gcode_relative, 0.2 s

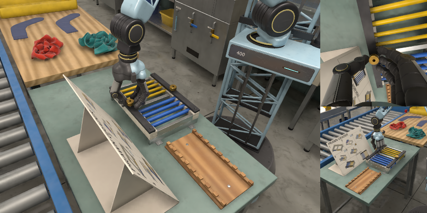R 606 -305 859, 0 0 -100, -84 54 0, 25, tips 0 -24 176, 30 19 177, 0 24 179, -30 18 178. Base. Camera 1130 180 1415, -65 -42 -63, -58 81 5

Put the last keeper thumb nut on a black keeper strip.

G91 G1 X-0.8 Y-0.3 Z-0.3 A0.0 B0.0 C-20.0 S10.0
M100 (middle) 0.0 -1.1 0.0
